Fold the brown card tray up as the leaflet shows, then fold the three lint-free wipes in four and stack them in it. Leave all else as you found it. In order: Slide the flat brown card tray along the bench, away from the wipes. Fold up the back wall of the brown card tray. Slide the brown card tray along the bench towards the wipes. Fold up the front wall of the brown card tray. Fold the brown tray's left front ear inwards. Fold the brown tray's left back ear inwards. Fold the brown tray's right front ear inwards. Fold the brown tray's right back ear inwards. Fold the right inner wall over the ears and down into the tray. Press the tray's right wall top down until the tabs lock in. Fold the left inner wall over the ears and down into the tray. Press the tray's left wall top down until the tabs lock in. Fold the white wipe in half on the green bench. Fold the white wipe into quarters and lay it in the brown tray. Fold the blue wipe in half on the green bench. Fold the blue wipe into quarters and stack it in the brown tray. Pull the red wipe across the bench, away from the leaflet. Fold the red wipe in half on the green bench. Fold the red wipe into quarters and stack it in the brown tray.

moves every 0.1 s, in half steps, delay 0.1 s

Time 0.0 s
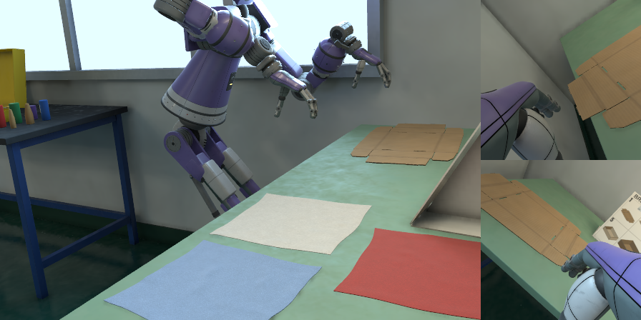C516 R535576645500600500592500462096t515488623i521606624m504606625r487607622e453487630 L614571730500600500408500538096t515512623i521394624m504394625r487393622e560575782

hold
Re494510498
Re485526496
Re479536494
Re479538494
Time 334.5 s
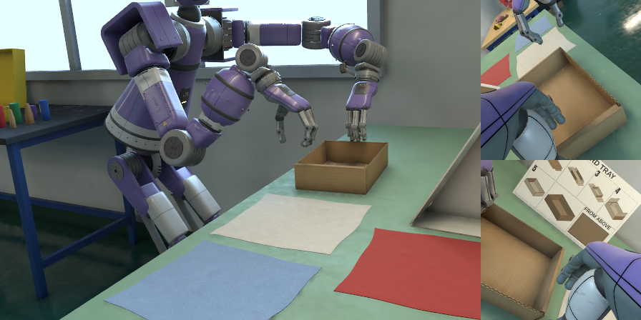C516 R526575559498600500584502447052t515513624i521581625m504580625r487581622e455580575 L573583601506599509549490587052t515486625i521419626m504419625r487419621e559519683

L489464509495468503500
L488470511493466502500
L487480511493466502500
L489488509495466503500
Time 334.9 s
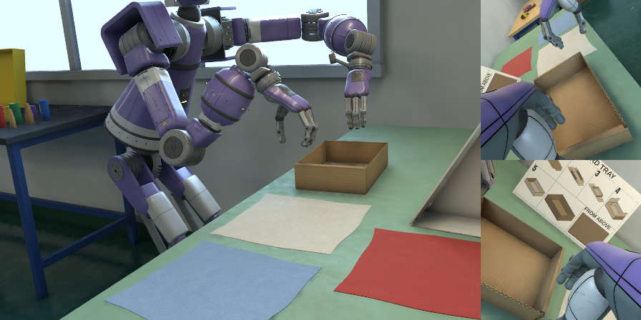C516 R526575559497600500584502447052t515513624i521581625m504580625r487581622e454580575 L571576603503600506528494596052t515486625i521419626m504419625r487419621e560513691

L492492506498466501500e498472520
L492494506499466502500e498468516
L490496506500466500500e497468512
L490496506498466499500e496472515
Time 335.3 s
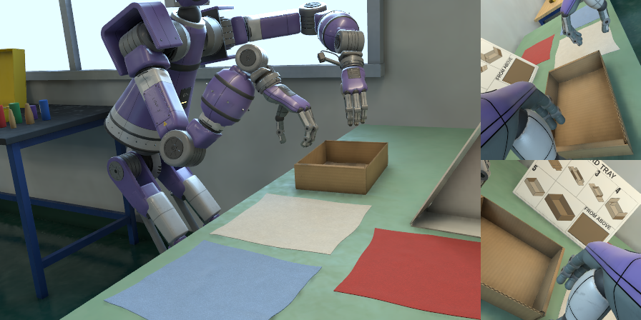C516 R526575559497600500584502446052t515513624i521581625m504580625r487581622e455580575 L569574605500600504504496600052t515486625i521419626m504419625r487419621e559507697

L490496506498466499500e496472507
L490498506498464499500
L490496506498464499500
L492498506498466501500
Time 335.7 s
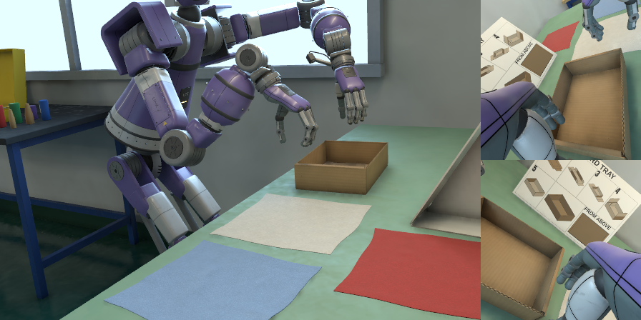C516 R526575559497600500584502447052t515513624i521581625m504580625r487581622e455580575 L567574606500600503479497598052t515486625i521419626m504419625r487419621e559502699

L492498506499466502500
L493498504500464500500
L493496504498464499500
L493498504498466499500e500496494
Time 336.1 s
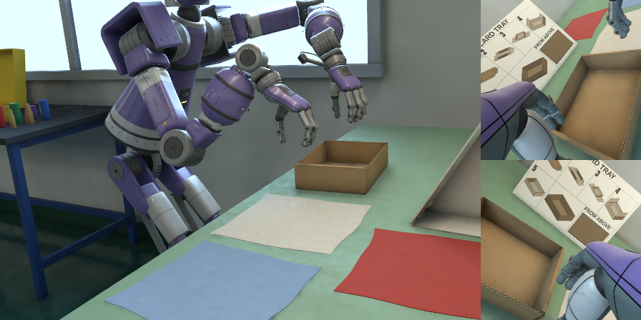C516 R526575559497600500584502447052t515513624i521581625m504580625r487581622e455580575 L565573607500600502455498589052t515486625i521419626m504419625r487419621e558500699

L495498505498466499500
L493498502498466499500
L493500502500464500500
L495500503500466500500
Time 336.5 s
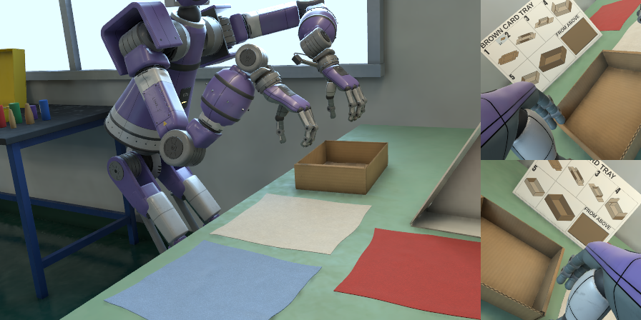C516 R526575559497600500584502446052t515513624i521581625m504580625r487581622e455580575 L564573608499600500435499576052t515486625i521419626m504419625r487419621e558500698

L495500503500468500500
L495500503498470499500
L496500501498474499500e502496480
L498502501500480500500
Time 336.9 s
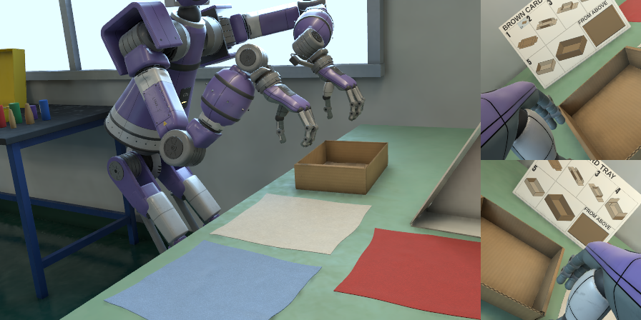C516 R526575559497600500584502446052t515513624i521581625m504580625r487581622e455580575 L563572608499600499419500559052t515486625i521419626m504419625r487419621e559501695

L500500500501488498500
L500500500
hold
hold
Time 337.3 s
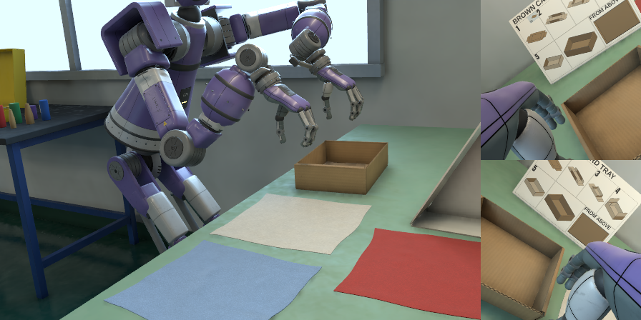C516 R526575559497600500584502446052t515513624i521581625m504580625r487581622e455580575 L563573608500600499415501553052t515486625i521419626m504419625r487419621e559501692

hold
hold
hold
L498502501
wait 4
B500498500
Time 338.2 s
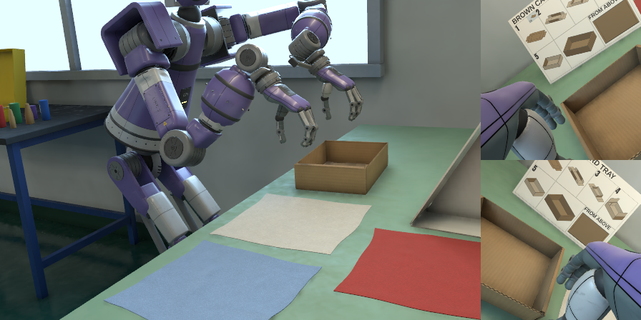C516 R526575559497600500584502447052t515513624i521581625m504580625r487581622e455580575 L562573608500600499415501553052t515486625i521419626m504419625r487419621e559501692

B500494500
L500500500 B501489500
B502485500
B502481500
